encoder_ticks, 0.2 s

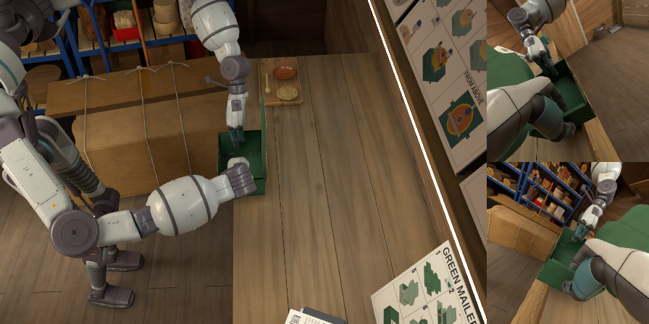R joints 54 39 -53 82 99 -67 -69, 667 -133 50, 1 17 -99, -3 99 17, 0, tips 22 47 152, 26 70 153, 9 56 78. L joints 106 34 -133 94 -49 23 123, 638 90 54, 0 5 -100, -15 99 5, 10, tips 22 -39 153, 23 -84 155, 9 -53 90. Torso joints 561. Base. Camera 826 -1171 1278, -9 68 -73, 100 8 -5
2657,2495,1441,2985,3173,1284,1263,0,22,47,152,26,70,153,9,56,78,3249,2439,533,3116,1496,2312,3452,10,22,-39,153,23,-84,155,9,-53,90,561,0,0,2048

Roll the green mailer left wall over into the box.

2658,2493,1442,2980,3176,1282,1261,0,26,76,139,29,44,141,9,55,80,3246,2438,534,3112,1497,2315,3450,8,22,-41,153,23,-85,155,9,-54,93,560,0,0,2048
